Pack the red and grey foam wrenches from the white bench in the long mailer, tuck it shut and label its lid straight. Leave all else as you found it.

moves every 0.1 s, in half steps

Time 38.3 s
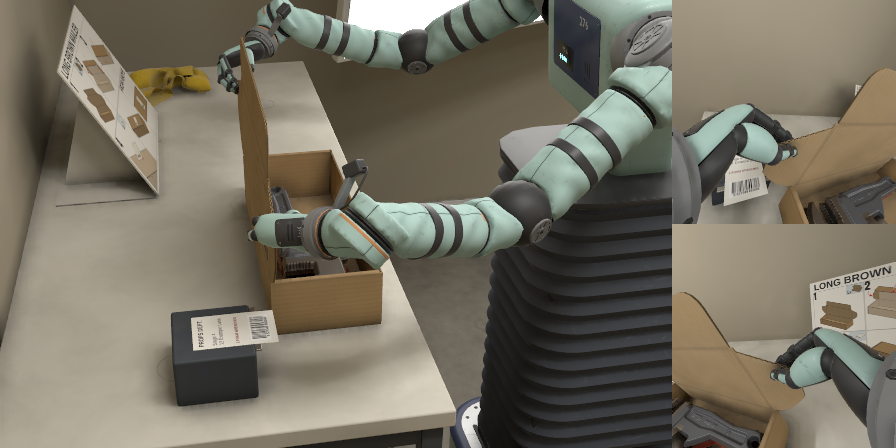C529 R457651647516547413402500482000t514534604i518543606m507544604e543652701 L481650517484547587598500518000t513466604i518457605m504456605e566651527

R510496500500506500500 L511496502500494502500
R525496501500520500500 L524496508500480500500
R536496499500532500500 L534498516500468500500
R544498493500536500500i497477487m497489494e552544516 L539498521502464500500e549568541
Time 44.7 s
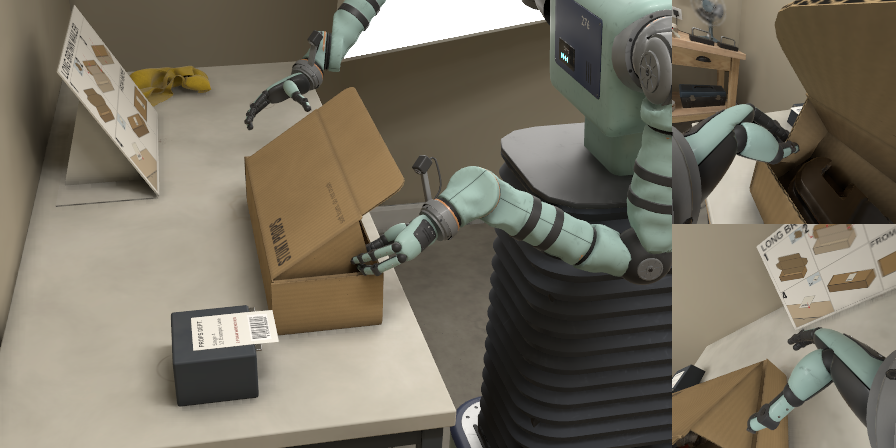C529 R473668654503532405405529506081t513480599i518598599m503599600e543604725 L512676538412547511513500599000t517464604i518454607m503457605e622685556

R479500498498490492500
R471500496496486489500
R448500494490478482500
R441498481489472478500
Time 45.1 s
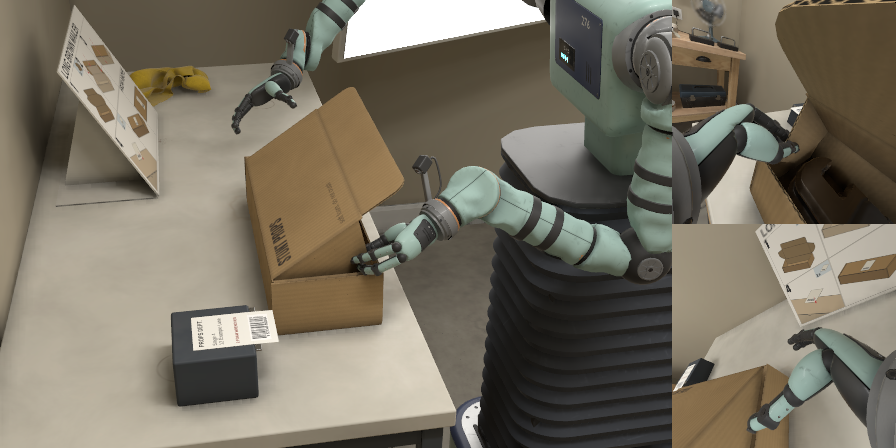C529 R465669654518526405408538493081t513480598i518598599m503599600e533603713 L512676538412547511513500599000t518464604i518453607m503457605e622685556

R470498453495480483500
R501500433500494490500
R514500428501500494500 Li497524488m501507497
R519502429501500494500
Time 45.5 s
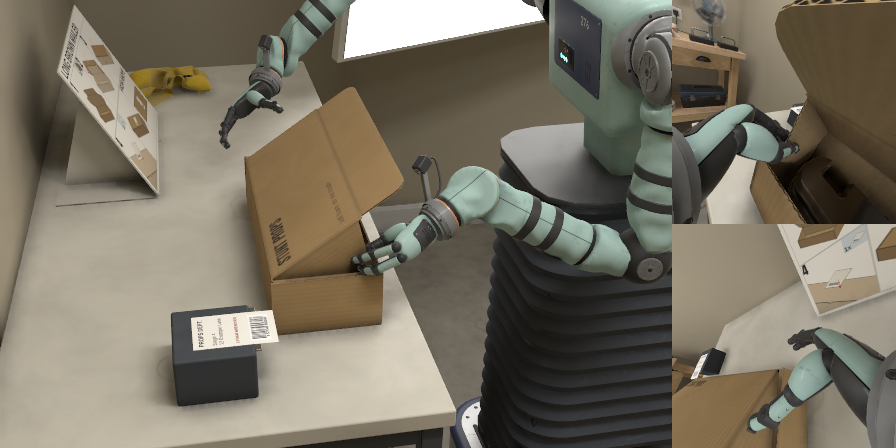C529 R463669642529521407414547484081t513480598i518598599m503599600e527605701 L511676538412547511513500599000t518464604i518453607m502457605e622685556

R519502429501500496500
R517504433501502496500
R515502444501502496500
R510500459
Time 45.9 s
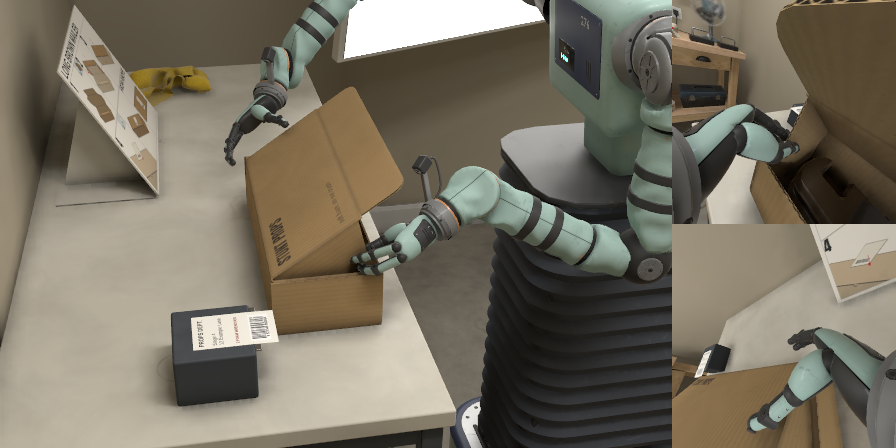C529 R466670629530521407415551484081t513480598i518598599m503599600e526604696 L511676538412547511513500599000t518464604i519454607m502457606e622685556

R506498478
hold
hold
R510500500501500496500
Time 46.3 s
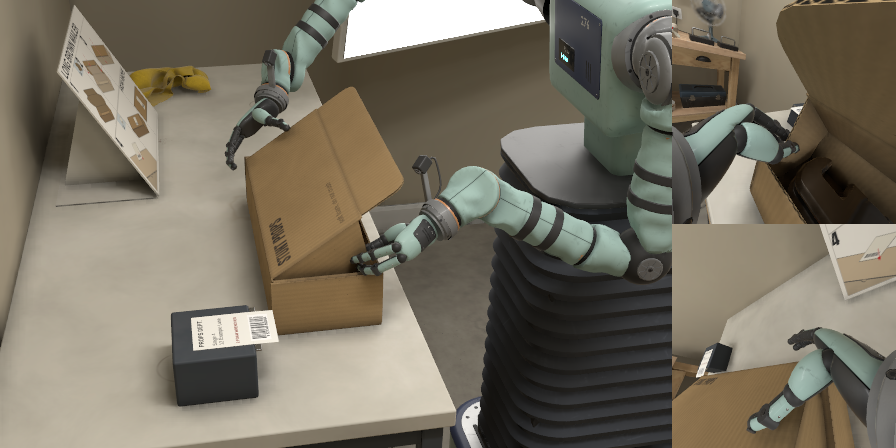C529 R467670625530521407415551485081t513480598i518598599m503599600e526605695 L511676538412547511513500599000t518464604i519454607m502457606e622685556

R519504502502500491500
R517506503500500492500
R513506502501500496500 Lt501473484i497518492m501505497
R508508500502500498500 Lt500490496i499506498m500502499
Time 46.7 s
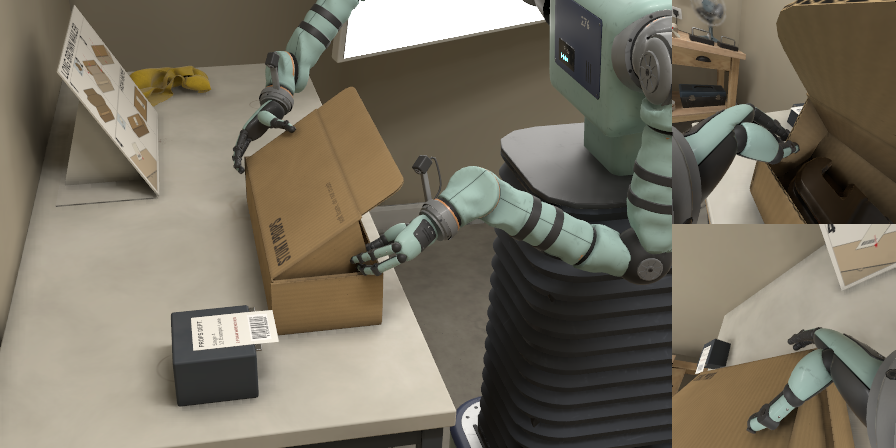C529 R470672626530520407418556485081t513480598i518598599m503599600e526604696 L511676538412547511513500599000t518464604i519453607m503457605e622685556

R504508499 Lt500501500i499500500m500499500
R502506498 L500498500t499501500i499499500m500498500e496500491
R502504498t498501500 L500496500t499501499i500498499m500497500e495500483
R502506500 L500492498t500501499i500498499m500497500e495498483
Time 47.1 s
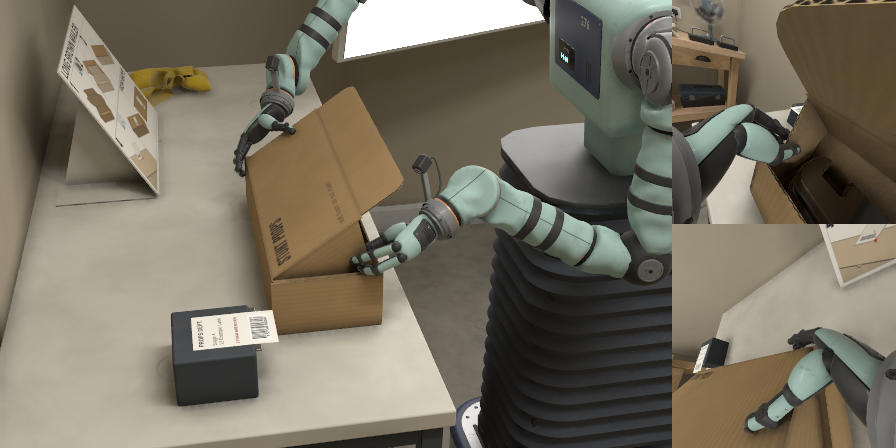C529 R470674626531520407419556485081t516479598i518598599m504599600e526605695 L511676538412547512513500599001t518467604i519451607m503455605e621685555

R504506499t496502500 L502490498t499505500i500494499m500493500e495498483
L506490501t497512501i500490499m500490500e499498484
Rt493502501 L513492504t496511501i499489498m500488499e505500483
Rt492502501m498500501 L527490505m501490499e518500478
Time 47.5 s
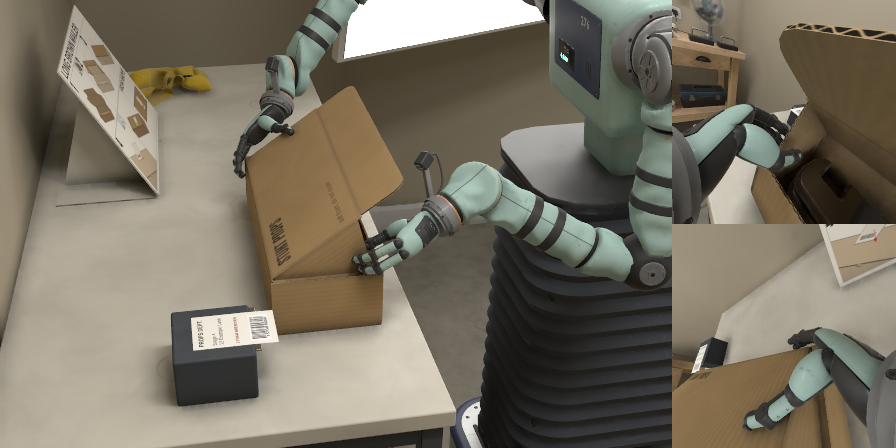C529 R470674626531520407419556485081t517480598i518598599m504599600e526605695 L512675538413547512513500599020t515476604i519442605m503445605e622685551

Rt492502501 L542486508t498503500i499499500m501496500e528498478
Rt492503501 L546482517496498499500i499503501m501500501e526498485
L545480530491494496500m500502501e516498497
Rt493503501m499499500 L541480551482486489500t499500500i500502500m500502500e495502527
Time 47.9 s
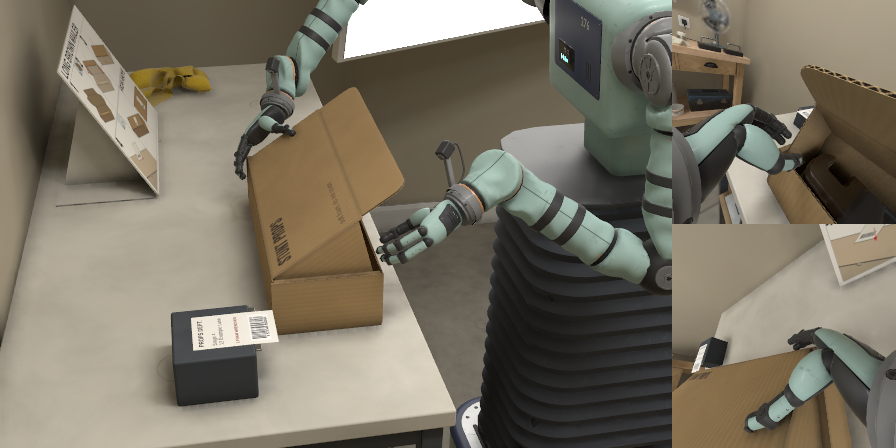C529 R470674626531520407419556485081t516479598i518598599m503599600e526605695 L521672541413548509512502599025t514479604i518441605m504441605e628685548

Rt493503501 L537478574472480483500e480504565
Rt493503501m500499500 L537472597463478479500e471502589
Rm500499500 L538466611452484475500e459498571
Rt492504501 L525466605442514475500e457500508
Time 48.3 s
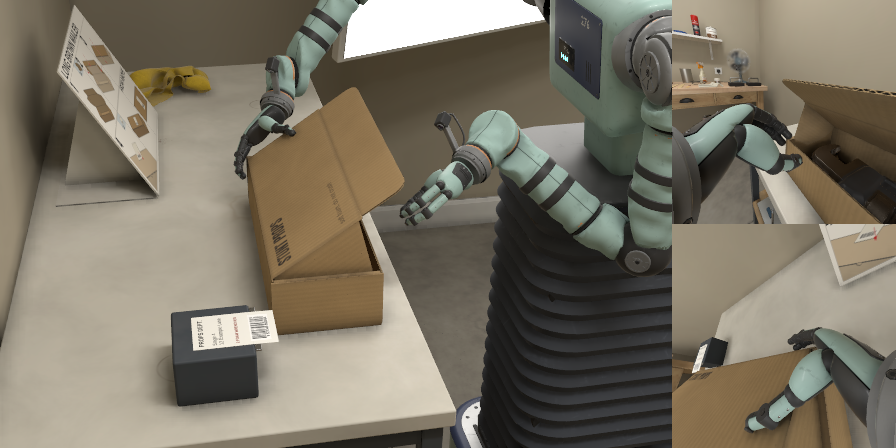C529 R470674626531520407419557485081t515480598i518598599m503599600e526605695 L531666561422560481500530596024t513479604i518442605m503442605e622685563

Rm500499500 L508472594435546472500e457500456
L501476586435560468500e449496439
L500476584434562466500e440488443
Rm501500500 L500476584434564466500e430484455
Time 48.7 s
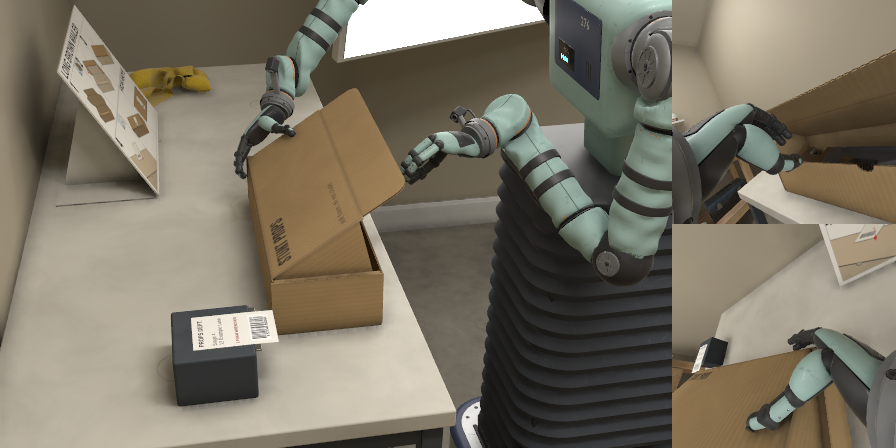C529 R470674626531520407419557485081t514480598i518598599m503598600e526605695 L532661581429567479543565562024t513479604i518442605m503442605e612684553

Rt492503501 L500476582433564468500e424480464
Rt492503500m501501500 L499478569431564473500e425474462
Rt492503500m500501500 L499480555430564475500e431468459
Rt492503500 L497482545428564477500e426462457
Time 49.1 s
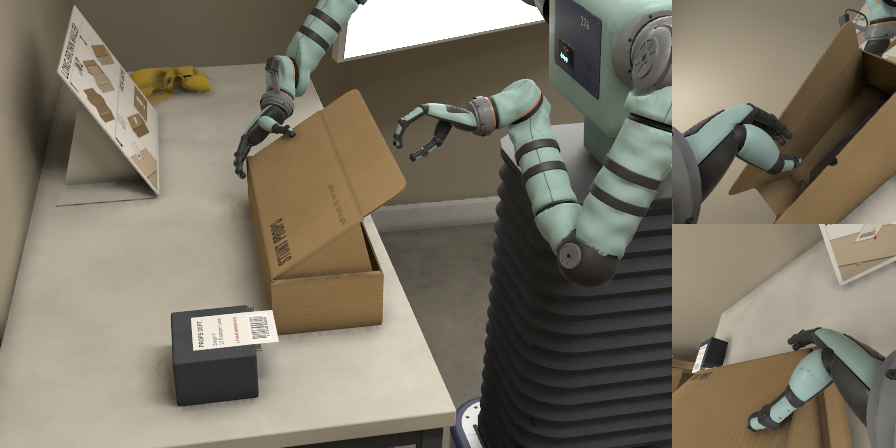C529 R470674626531520407419557485081t513481598i518598599m504599600e526605695 L531657597434570474573568496024t513479604i518442605m503442605e596679544

Rt493502500 L496484544429564479500e421454461
Rm499500500 L496484542429564479500e419448471
Rt494501500 L498482541431564479500e419444483
L498482541431564479500e418440496
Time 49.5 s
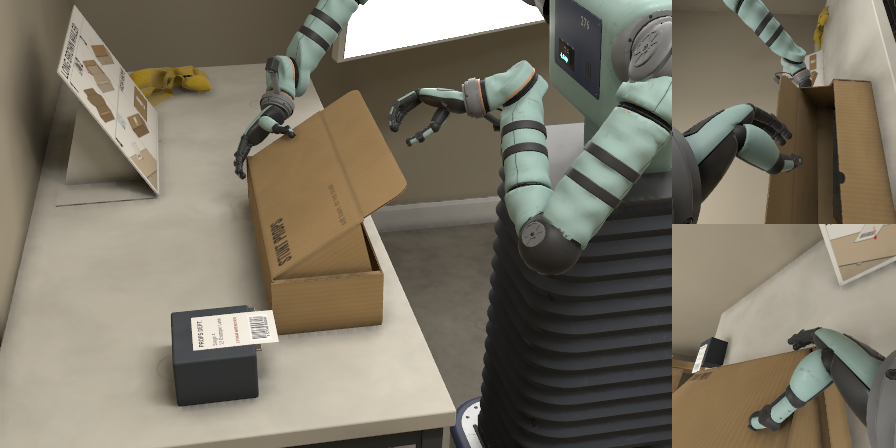C529 R470674626531520407419557485081t513482598i518598599m504599600e526605695 L530654606431565470564536432024t513479604i518442605m503442605e579668539

Rt495500500 L498482543429564479500e420434508
Rt496500500 L498482543429564479500e422428519
L496482542429562479500e424420527
L492482540427562482500e420400528
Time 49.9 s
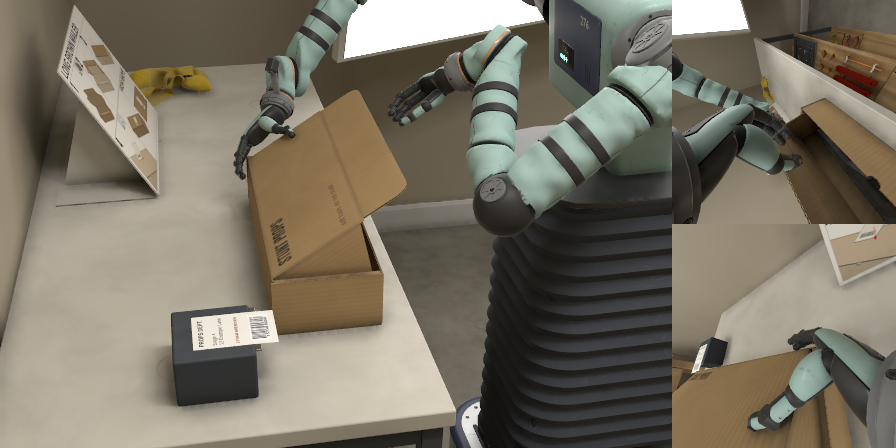C529 R470675626531520407419557485081t513481598i518598599m503599600e526605695 L529651615425559469525482405024t513479604i518442605m503442605e562653543

Rt496500500 L485482538426560484500e425392535
Rt497500500 L480482534426558486500e442402546
L478480535426556488500e458412555
Rt497500500 L482480534429556492500e464402554
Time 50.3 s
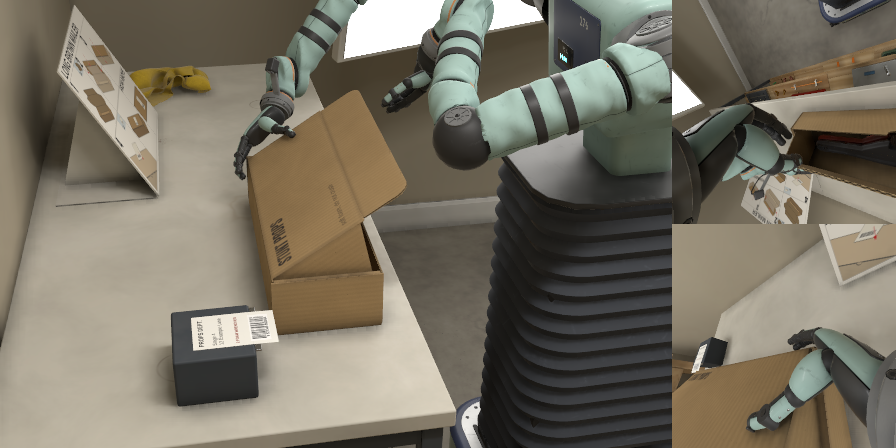C529 R470675626531520407419557485081t514480598i518598599m503599600e526605695 L524648623418550473481431430024t513479604i518442605m503442605e548631553

L483484530433552491500e474406554
Rt497500500 L484486523443544491500
Rt497500500m500499500 L487486519454536493500
L491490514465528497500
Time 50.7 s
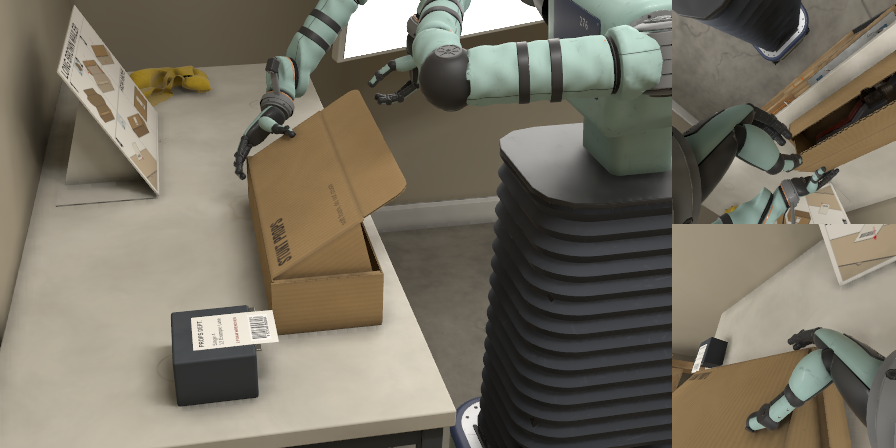C529 R470675626531520407419556485081t514480598i518598599m503599600e526605695 L520645629413545480461412473024t513479604i518442605m503442605e544614564

L494492509475520499500
L499494504487510498500
hold
Rt498501501
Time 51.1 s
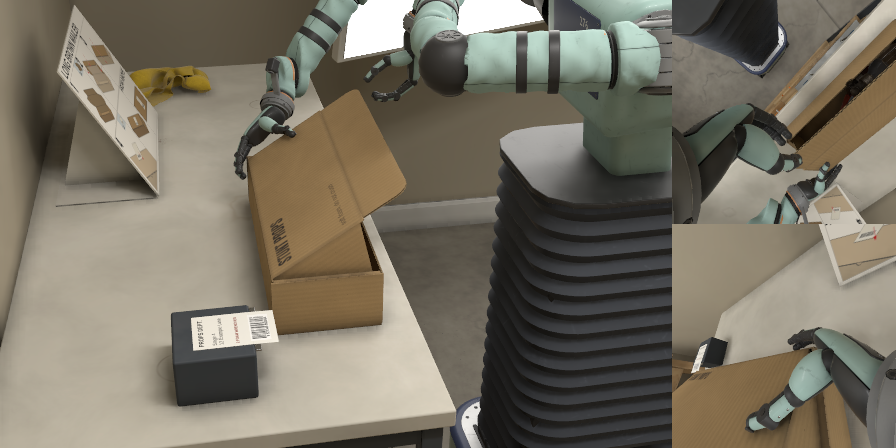C529 R470675626531520407419556485081t515480598i518598599m503598600e526605695 L519644631412544484457410492024t513479604i518442605m503442605e545611568

Rm500501500
Rt498501500
hold
Rt497501500 L504496497
L503496495
hold
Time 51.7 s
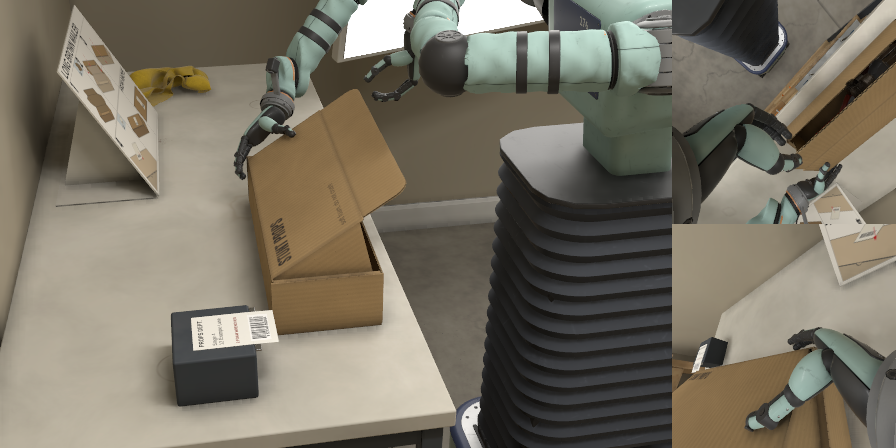C529 R470675626531520407419556485081t515480598i518598599m503599600e526605695 L519644631412544484457410492024t513479604i518442605m503442605e545611568

hold
hold
L491510494500502502500t500496500i500504500m500504500
Rm500499500 L477522488t501492498i500505499m500503499
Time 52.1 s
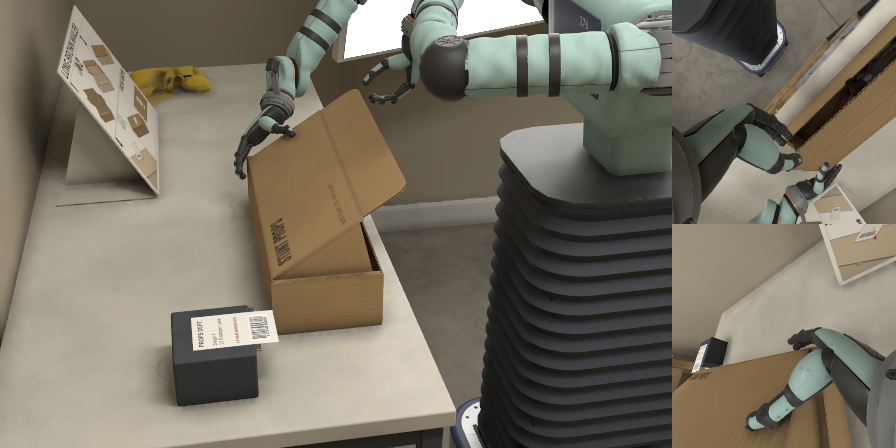C529 R470675626531520407419556485081t515480598i518598599m503599600e526605695 L517646630411543484457410492020t513477604i518444605m503444605e545613567

Rt497500500 L469522488498502502500t500499500i500501500m500502500
L466520490t500497500i500503500m500504500e506540497
L468520492500500502500e508540498
L470520494501500504500i500504500m500505500
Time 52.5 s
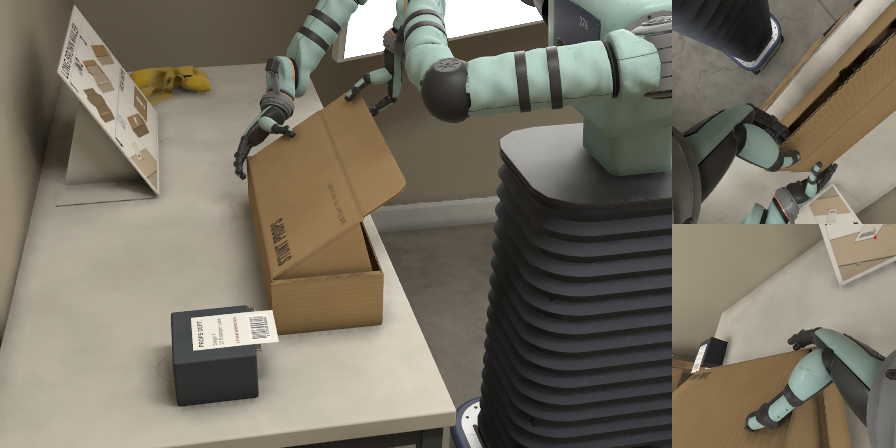C529 R470675626531520407419556485081t515480598i518598599m503598600e526605695 L509651628411542484458409493013t513473604i518448605m503448605e546621566

L472518493499500506500t500497500i500504500m500505500
L474514493500500508500t500497500i500504500m500505500
R504496499500500498500m500501500 L485506495496500523500t499497500i500504500m500505500
R506496499501502496500 L495500497493500538500t499497500i500504500m500505500
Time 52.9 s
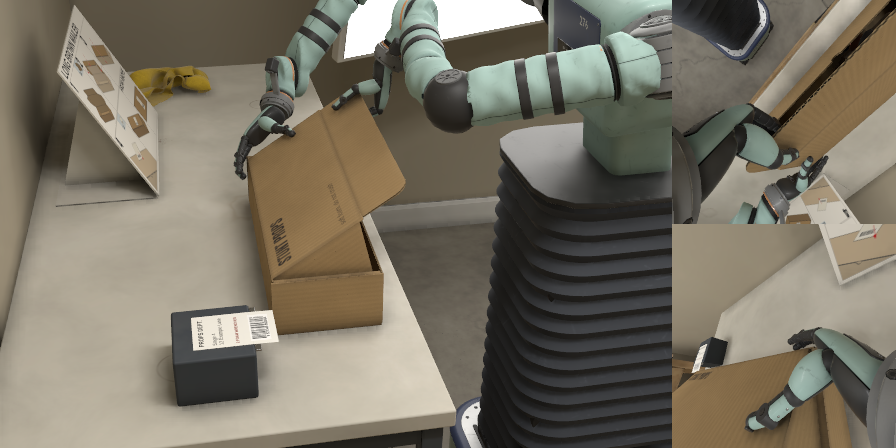C529 R470675626531520407420558485081t515480598i518598599m503599600e526605695 L503654627406530483470405495004t513470604i518452605m503454605e547625566

R506494499501502496500 L504504499493500546500t500497500i500504500m500505500
R506494499 L508510498493502548500t500501500i500504500m500500499
R506496497500500498500t497500499 L506514499493502548500t501493498i500505498m500504498
Rm500499500 L504516499493500548500t502479491i499513494m501509495
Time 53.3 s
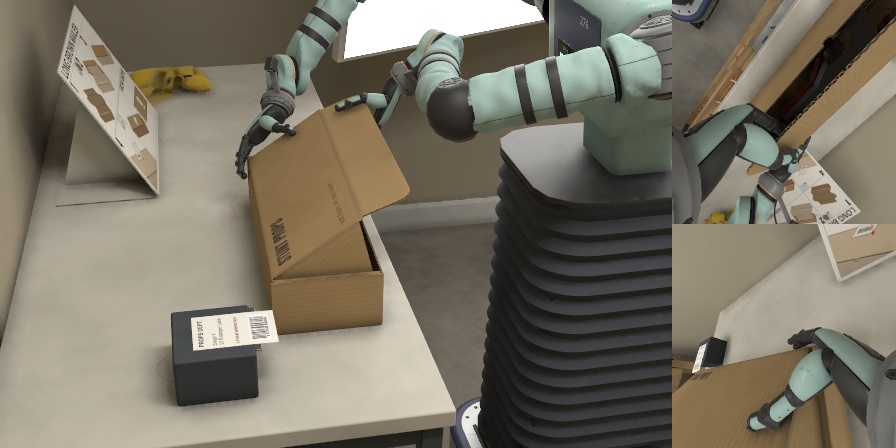C529 R470674626531519407421559486081t513481598i518598599m504600600e526604695 L504656628402495483505400501003t513470604i518454606m503453606e548629566

L502516498491500549500t504467483i498520489m501513494
Rt499500500m500498501 L500516498492500551500i498522488m501515492
Rt500499500 L497516496492498551500
Rt501499500m499498501 L495514497492500551500
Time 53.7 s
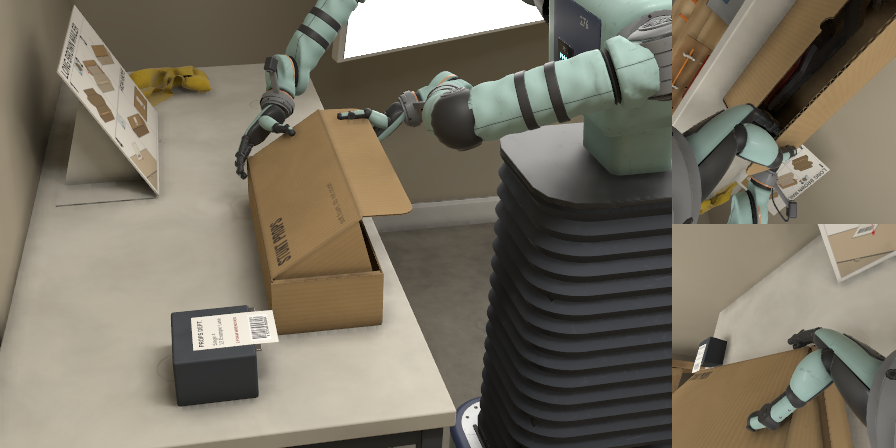C529 R470674626531519407421559486081t514481598i518598599m504599600e525604695 L504659628410459484540409507000t512466603i517455605m503454605e550634570

Rt502499499 L495514497492500551500e518534519
L493514497494500550500e524546518
L495512497493502548500e528546517
Rt499500500 L497510496492502542500e527540515
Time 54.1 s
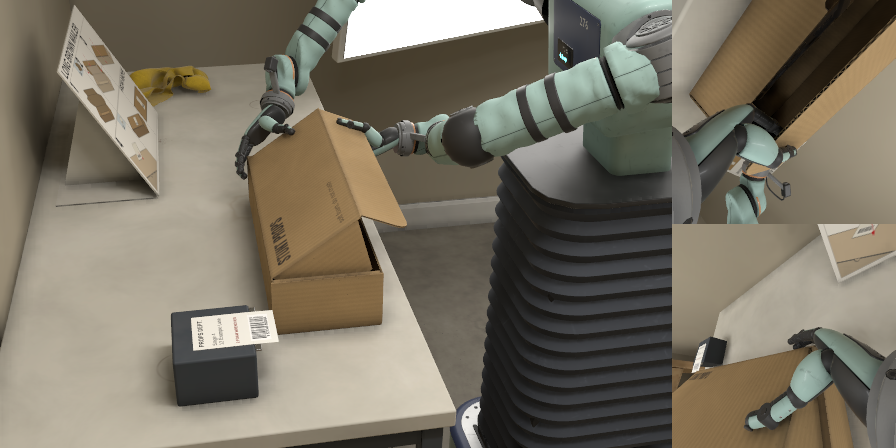C529 R470674626531519407421559486081t516480597i518598599m504599600e525604695 L503661628427433487566426512000t512466603i517456605m503454605e555643574

Rt497500501m499498501 L499504496495502525500e516524511
L502500498499502504500t503478489i499515492m501511494
L508492498504500477500t501492497i500505498m501504498e496502480
L512484500509500453500t500501500i499499500m500499500e491500467
